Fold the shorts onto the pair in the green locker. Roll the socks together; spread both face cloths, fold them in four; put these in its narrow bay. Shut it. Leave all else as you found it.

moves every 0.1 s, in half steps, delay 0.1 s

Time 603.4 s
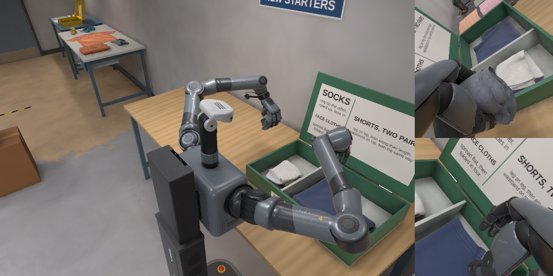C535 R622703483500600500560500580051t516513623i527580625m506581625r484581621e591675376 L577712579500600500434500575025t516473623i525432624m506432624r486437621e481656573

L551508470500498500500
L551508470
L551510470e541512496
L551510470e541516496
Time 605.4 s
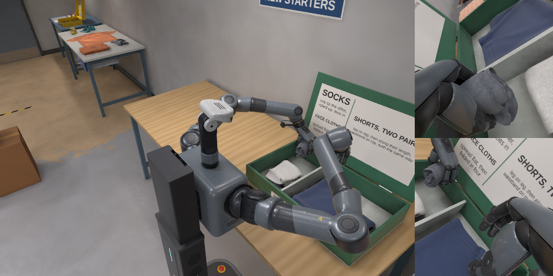C535 R622703483500600500560500580051t516513623i527580625m506581625r484581621e591675376 L617744555500600500432500573025t516473623i525432624m506432624r486437621e518675565

L498544501
L500528500
L499514498
L499508498
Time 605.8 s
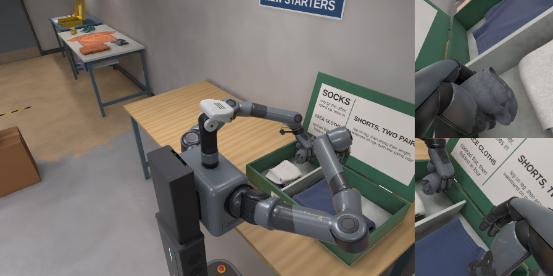C535 R622703483500600500560500580051t516513623i527580625m506581625r484581621e591675376 L617753555500600500432500573025t516473623i525432624m506432624r486437621e519678565

L500506500
L500502500
hold
hold
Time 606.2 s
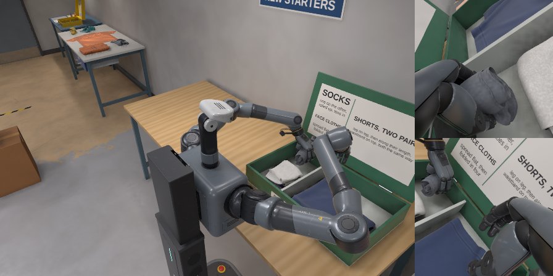C535 R622703483500600500560500580051t516513623i527580625m506581625r484581621e591675376 L617754555500600500432500573025t516473623i525432624m506432624r486437621e519679565

hold
L500500500
L500504500
L500510500
L500512500
L501510502
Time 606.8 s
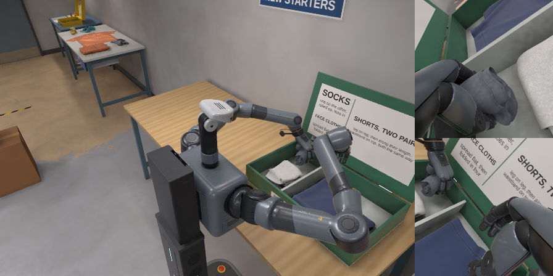C535 R622703483500600500560500580051t516513623i527580625m506581625r484581621e591675376 L617755555500600500432500574025t516473623i525432624m506432624r486437621e519680565

L501510502
L500512500
L500512500e507502496
L500510500
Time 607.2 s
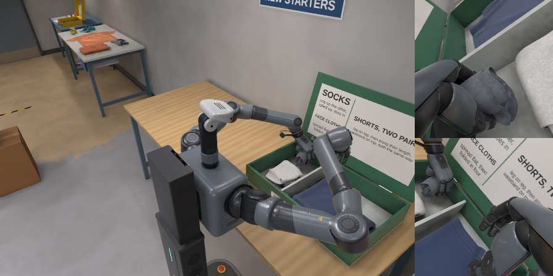C535 R622703483500600500560500580051t516513623i527580625m506581625r484581621e591675376 L617757555500600500432500573025t516473623i525432624m506432624r486437621e520681565

L500510500
L498512501
L500512500
L500510500
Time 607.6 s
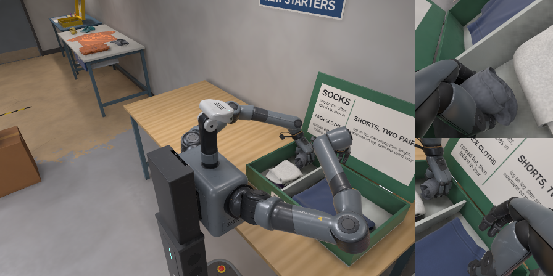C535 R622703483500600500560500580051t516513623i527580625m506581625r484581621e591675376 L617760555500600500432500573025t516473623i525432624m506432624r486437621e521682564

L500510500
L500510500
L500512500
L500512500
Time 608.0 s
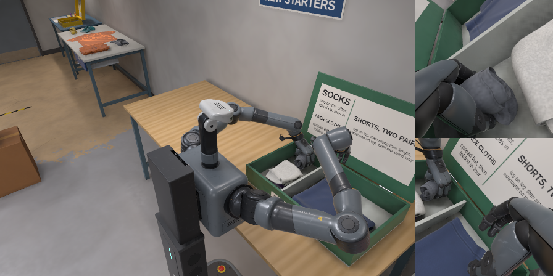C535 R622703483500600500560500580051t516513623i527580625m506581625r484581621e591675376 L617762555500600500432500573025t516473623i525432624m506432624r486437621e521684564

L500510500
L500508500
L499506498
L499504498
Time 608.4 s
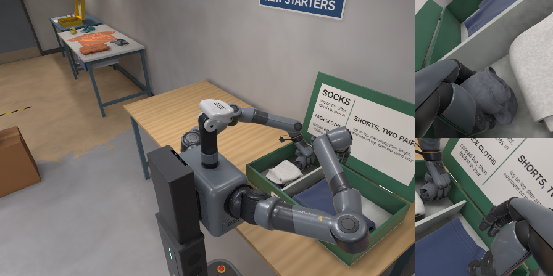C535 R622703483500600500560500580051t516513623i527580625m506581625r484581621e591675376 L617765555500600500432500573025t516473623i525432624m506432624r486437621e521685564

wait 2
L500500500
Lt500502500i500498500m500498500r500498500
Lt500509501i501491501m500491501r499489501
Lt500516500i501485500m500485500r499486500
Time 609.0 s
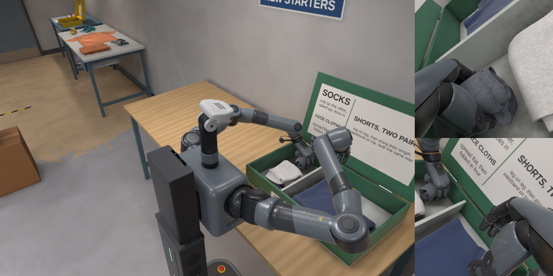C535 R622703483500600500560500580051t516513623i527580625m506581625r484581621e591675376 L617765555500600500432500573028t516474623i526431625m506431624r486436621e521685564

Lt500516500i501486500m500485500r498483500
Lr499488499
Lr499492499
Lm500499500
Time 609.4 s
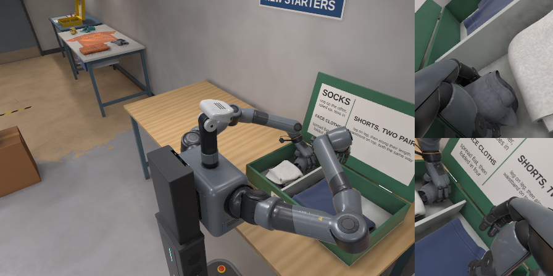C535 R622703483500600500560500580051t516513623i527580625m506581625r484581621e591675376 L617765555500600500432500573060t516491624i527415625m506415625r484417621e521685564

Lt500499500i500501500m500501500r500499500
Lt501503500i500497500m500497500r500496500
hold
Lt500503500
Lt500501500r500499500
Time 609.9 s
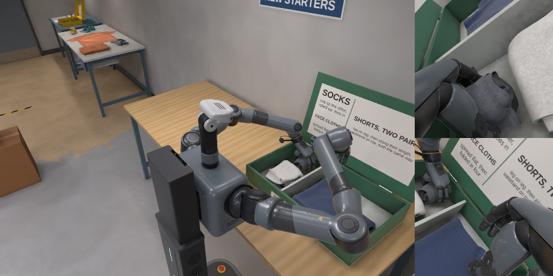C535 R622703483500600500560500580051t516513623i527580625m506581625r484581621e591675376 L617765555500600500432500573066t517494624i527412625m506412625r484412621e521685564

Lt500504500i500496500m500497500r500497500
Lm500497500
hold
Lt500501500
Lt500503500i500497500m500496500r500496500
Lt500503500
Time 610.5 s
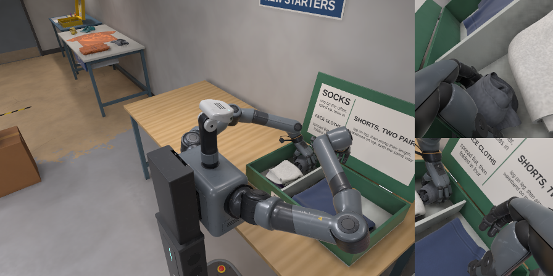C535 R622703483500600500560500580051t516513623i527580625m506581625r484581621e591675376 L617765555500600500432500573073t517498624i528409625m506409625r483409621e521685564

hold
hold
Lt500503500i500497500m500497500r500497500
Lt500503500
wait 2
Lt500504500i500496500m500496500r500497500
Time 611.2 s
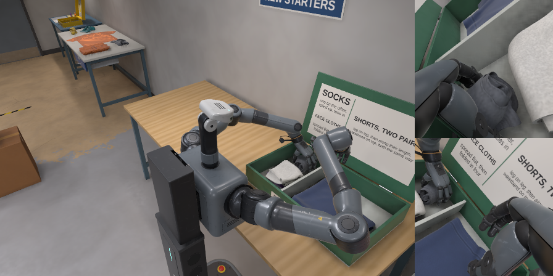C535 R622703483500600500560500580051t516513623i527580625m506581625r484581621e591675376 L617765555500600500432500573085t517504624i528403625m506403625r483403621e521685564

hold
Lr500497500
hold
Lt500502500i500497500m500497500r500496500
Lt500502499
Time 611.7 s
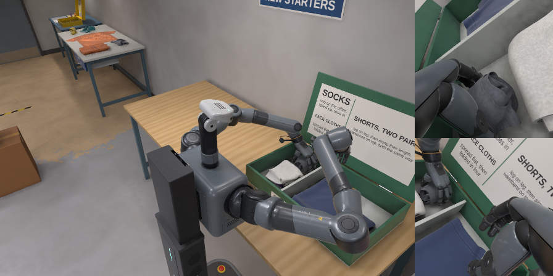C535 R622703483500600500560500580051t516513623i527580625m506581625r484581621e591675376 L617765555500600500432500573093t516508623i529399625m506399625r483399621e521685564

hold
Lm500499500
Lt501503500i500496499m500496500r500497500
hold
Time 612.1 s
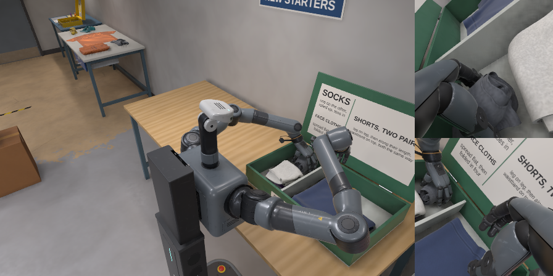C535 R622703483500600500560500580051t516513623i527580625m506581625r484581621e591675376 L617765555500600500432500573096t516510622i529398625m506396625r482396621e521685564

hold
hold
hold
hold
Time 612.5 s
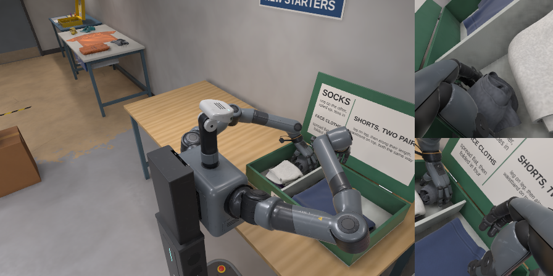C535 R622703483500600500560500580051t516513623i527580625m506581625r484581621e591675376 L617765555500600500432500573096t517513622i529394623m506393625r482393621e521685564

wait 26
L500490500
L500476500
L500462500
L500456500e497472500
L498452501e497470500
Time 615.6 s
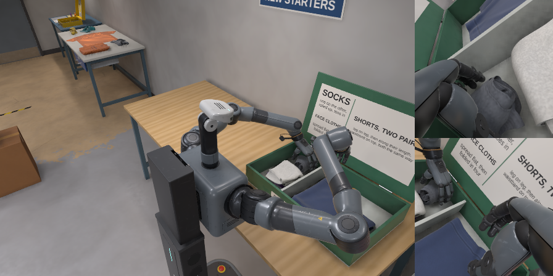C535 R622703483500600500560500580051t516513623i527580625m506581625r484581621e591675376 L617759555500600500432500573096t517513622i529394623m506393625r482393621e520681565

L499450498e492468499
L497452500500498500500
L497452503
L494452502498498501500
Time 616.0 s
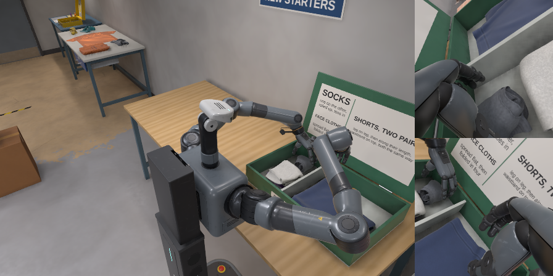C535 R622703483500600500560500580051t516513623i527580625m506581625r484581621e591675376 L617749555500600500431500573096t517513622i529394623m506393625r482393621e518675565

L494452502t500498501i500502501m500502500r500502500
L494452502500496500500t499500500i500501500m500501500r500501500
L491454502499492498500t500499501i500502501m500502500r500501500
L490452503499490498500i500501500m500501500e475468505
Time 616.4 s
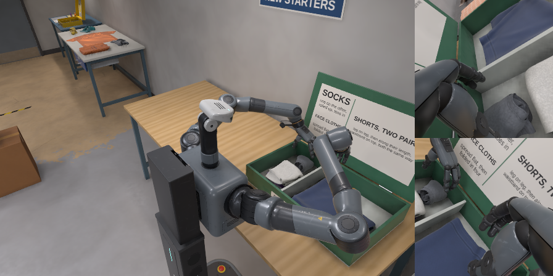C535 R622703483500600500560500580051t516513623i527580625m506581625r484581621e591675376 L616739555500600500430500571096t517512622i529396624m506394625r482395621e515670566

L488452505497488497500m500501500r500501500e475466505
L488452505497488497500m500501500e473468505
L487454506497488497500t500498501i500500501m500502500r500502500e471472506
L484454509497488497500e471472506
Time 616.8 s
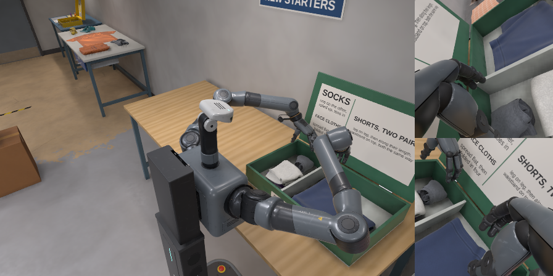C535 R622703483500600500560500580051t516513623i527580625m506581625r484581621e591675376 L613729556502600498424503565096t517511622i529396624m506395625r482396621e509663567

L482456510497488497500t500498501i500502501m500502500r500502500
L482456507497490497500
L482458507499490498500
L487468506497492500500
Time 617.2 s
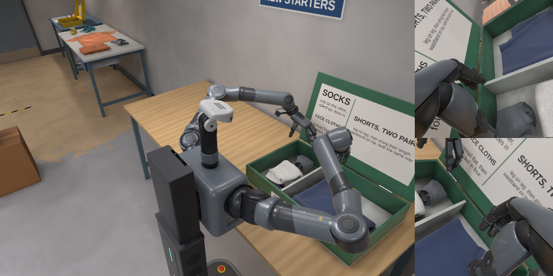C535 R622702483500600500560500580051t516513623i527580625m506581625r484581621e591675376 L610719558505600497419506558095t517509623i529398625m506397625r482398621e502658569

L491478505497494500500
L494488502
L495492504500498500500
L498496501
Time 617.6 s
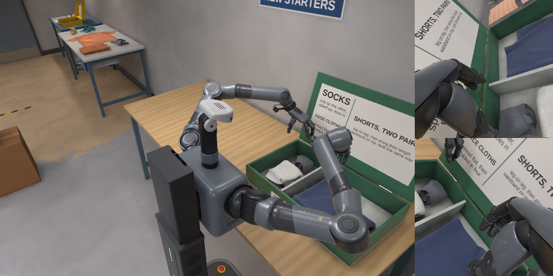C535 R622703483500600500560500580051t516513623i527580625m506581625r484581621e591675376 L608715559505600496417507555095t517509623i529398625m506397625r482398621e499657569

hold
hold
hold
R500496500 L500498500
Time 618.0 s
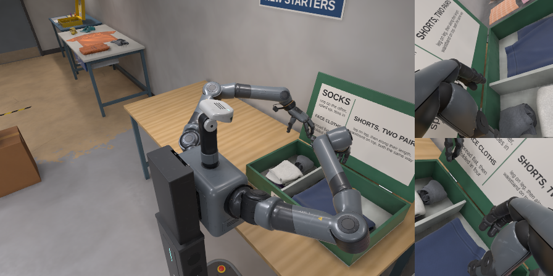C535 R622703483500600500560500580051t516513623i527580625m506581625r484581621e591675376 L608715559505600496416506555095t517509623i529398625m506397625r482398621e499657569

R500490500e499488498 L500490500e500484497
R500478500e499476498 L500478500e500472497
R499468498e499466498 L500466500e499464498
R499458498e500460500 L497458500e497460500
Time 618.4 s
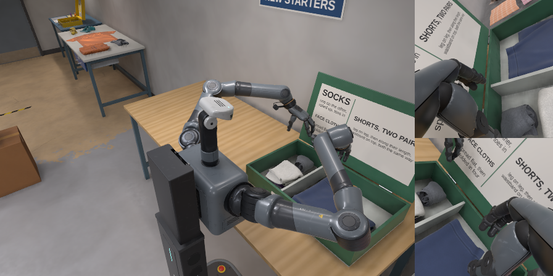C535 R622698483500600500560500580051t516513623i527580625m506581625r484581621e591671376 L608710559505600496417506555095t517509623i529398625m506397625r482398621e499652568

R498450501e500456500 L498450501e497456500
R498448501e501456502 L500448500e497456500
R500450500e500456500 L500450500e499456498
R502458499e500460500 L500458500e500458500
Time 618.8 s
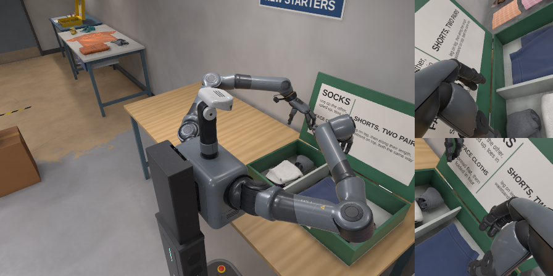C535 R622687483500600501560500580051t516513623i527580625m506581625r484581621e591661377 L608699559505600496416507555095t517509623i529398625m506397625r482398621e499642568

R502458499e500458500 L500458500e500458500
R500460500e499458498 L500460500e500458500
R500458500e500458500 L500458500e500458500
R499456498e500458500 L499456498e498456501
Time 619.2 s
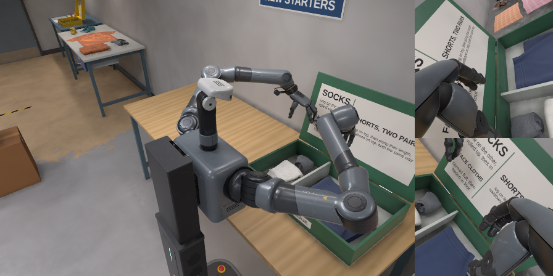C535 R622679483500600500560500580051t516513623i527580625m506581625r484581621e591652377 L608691559505600496417506555095t517509623i529398625m506397625r482398621e499633568

R500456500e500456500 L499456498e498454501
R500454500e500454500 L500454500e500454500
R498454501e500454500 L500454500e500454500
R498454501e499454498 L500456500e500454500
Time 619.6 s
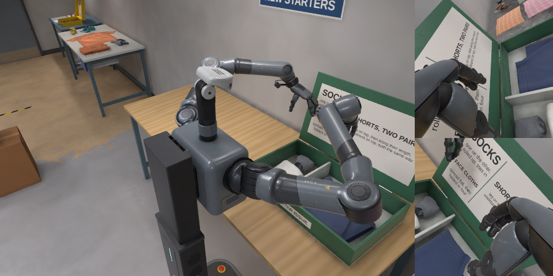C535 R622669483500600500560500580051t516513623i527580625m506581625r484581621e591643377 L608681559505600496417506555095t517509623i529398625m506397625r482398621e499623568

R500456500e499454498 L500456500e500454500
R500454500e499454498 L500454500e500454500
R499454498e499456498 L500454500e497454500
R499456498e499456498 L500456500e498456501
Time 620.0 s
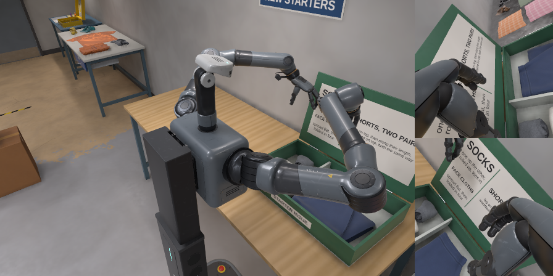C535 R622659483500600500560500580051t516513623i527580625m506581625r484581621e591633377 L608671559505600496417506555095t517509623i529398625m506397625r482398621e499614568

R500462500e499456498 L500462500e498456501
R500472500e499462498 L500472500e500462500
R500484500e499476498 L500484500e499476498
hold
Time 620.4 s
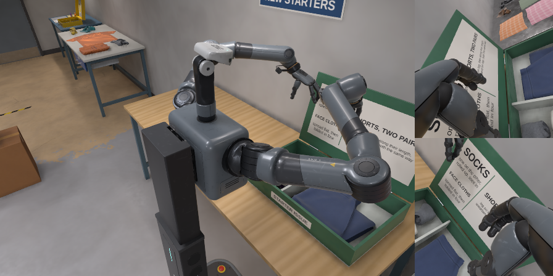C535 R622653483500600500560500580051t516513623i527580625m506581625r484581621e591625376 L608665559505600496416507555095t517509623i529398625m506397625r482398621e500606568

hold
R498494501 L501488502500494497500t499498500m500501500r500501500
R496490501500502500500r500499500 L504478505499488496500t500494501i500501500r500504500
R493486501498504501500 L504470507498480494500t500486503i500507502m500504501
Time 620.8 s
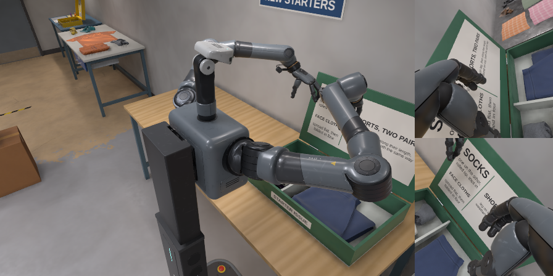C535 R622652483500600500560500580051t516513623i527580625m506581625r484581621e591625376 L609663560507600496414508551092t517506624i529399625m506398625r483399621e498605568

R493484501t500501500i500499500m500499500 L506464508496476493500t500497500i500504500m500505500r500504500
R494484502497504503500 L512460511498474491500i500503499
R494484502i500500501m500500501r500499500 L513464512499474493500t500502498i500500498m500504499r500504500
R495484504497504500500t501505500i500498500m500499500 L517466514499472493500t500500499m500503500
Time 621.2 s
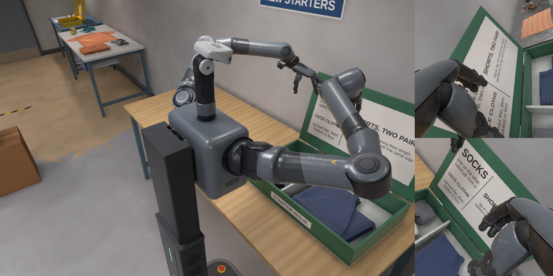C535 R621649484498600499562502578050t517514623i527580625m506580625r484580621e592624378 L611655562513599496407513534082t517502624i528404625m506403625r483404621e495600567

R494484502496506501500t500501500i500499500 L517466514498472491500t500497500i500502499m500504500r500504500e496468480
R494484502t500504500i500497499m500498499 L517466514498474491500t500496500m500502500e499468477
R493482504498504501500t500499500i500499500m500499500r500499500 L519468516498474491500t500488501i499507501m500504500r500504500e503470476
R491482502497506503500m500499500 L521472516499474493500t500497500i500505500e506470474
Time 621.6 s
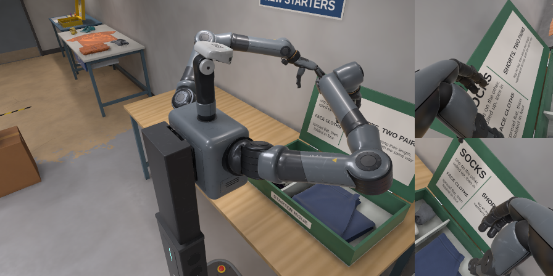C535 R619645484497600497565504576045t517517623i526578624m506579624r485579621e593624381 L615648565519598498403519514073t517496624i528407625m506407624r483408621e495594562

R491484502497506503500t500499500m500501500r500498500 L521472516499474493500t500492500i500507500m500504500r500504500e511466467
R494486502497506503500m500499500 L524472519501472492500t500501500i500501500m500502500r500502500e515466461
R494484502497506503500m500500501 L528470521502472490500t500498500i500502500m500502500r500504500e520468459
R491482502497506503500t500504500i500497500m500499500 L529470522504474492500t500489499i499507500m500504500e525474461
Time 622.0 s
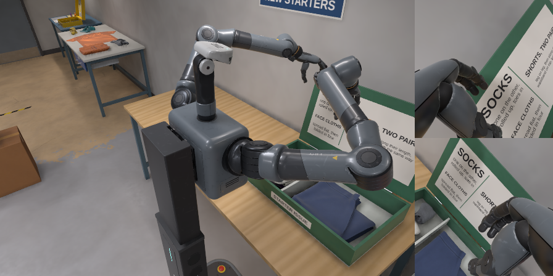C535 R618642485495600495569507572046t517516623i526578625m506578625r485578621e595623383 L621643570525597502403525494065t517492624i527412625m506411625r484412621e498587555

R490482503497506503500t500501500i500499500m500498500r500499500 L531472524502474493500t500498500i500505500m500505500r500504500e527482464
R490482503497506503500t500504500i500498500 L535476526502474493500t500499500i500502500m500502500r500503500e531488466
R493482504498506504500t500499500m500499500 L538478526502472490500t500495500i500505500m500504500r500504500e536492465
R494482505498508504500t500499500m500499500 L539484527502472490500t500500499i500502500m500504500e540498466
